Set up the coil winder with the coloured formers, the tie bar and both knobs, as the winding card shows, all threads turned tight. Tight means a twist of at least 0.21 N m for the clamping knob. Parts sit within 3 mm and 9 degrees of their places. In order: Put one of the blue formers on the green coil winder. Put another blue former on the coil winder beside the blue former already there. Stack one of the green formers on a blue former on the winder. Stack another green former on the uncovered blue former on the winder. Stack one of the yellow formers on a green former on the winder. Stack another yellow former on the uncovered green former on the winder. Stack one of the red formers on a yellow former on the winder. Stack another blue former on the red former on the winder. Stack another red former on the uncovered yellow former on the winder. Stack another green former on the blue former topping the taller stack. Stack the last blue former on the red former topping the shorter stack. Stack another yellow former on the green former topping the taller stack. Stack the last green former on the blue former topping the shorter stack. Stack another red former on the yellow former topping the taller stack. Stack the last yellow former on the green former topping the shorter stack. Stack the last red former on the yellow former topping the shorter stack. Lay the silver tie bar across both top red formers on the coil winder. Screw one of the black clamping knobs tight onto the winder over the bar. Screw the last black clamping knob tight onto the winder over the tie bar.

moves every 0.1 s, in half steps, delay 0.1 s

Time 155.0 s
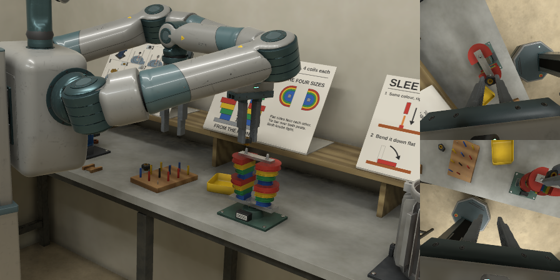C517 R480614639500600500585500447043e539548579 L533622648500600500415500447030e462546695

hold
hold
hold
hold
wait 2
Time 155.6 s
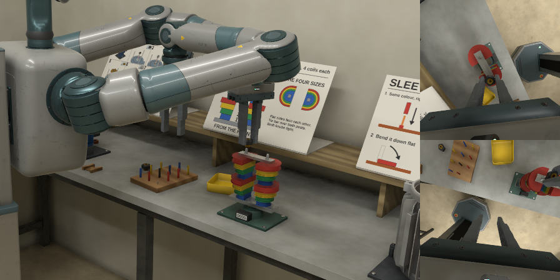C517 R480614639500600500585500447043e539548579 L533622648500600500415500447030e462546695

R494498501 L493496503
R493498503
hold
hold
L496498502
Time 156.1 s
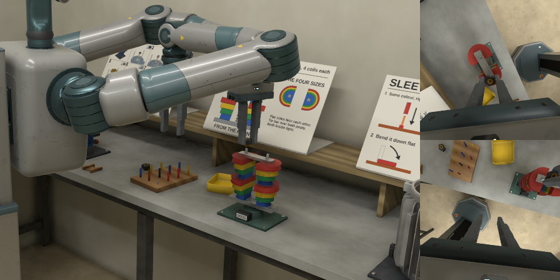C517 R480614639500600500585500447043e539548579 L533622648500600500415500447030e462546695

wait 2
L496504500500502500500
L496510500
L496516500
L496518500
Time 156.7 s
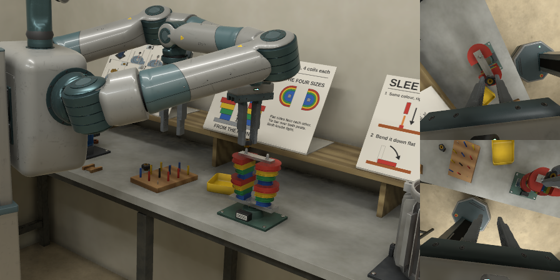C517 R480614639500600500585500447043e539548579 L533623648500600500415500447030e462546695

L496518500
L497518501
L497512501
L497506501
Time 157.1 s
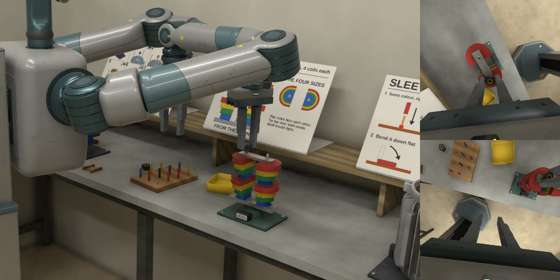C517 R480614639500600500585500447043e539548579 L533626648500600500415500448030e462548696

hold
hold
L496500502500546500500e503508499
L494500501500592500500
L494500501500632500500
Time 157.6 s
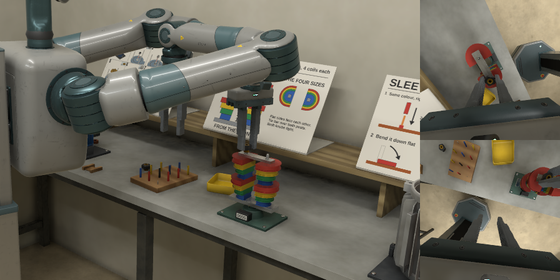C517 R480614639500600500585500447043e539548579 L533626648500600500413500450030e463548696

L494500501500648500500e505528508
L494500501500654500500
L494500501500656500500
L494500501500656500500e505530508
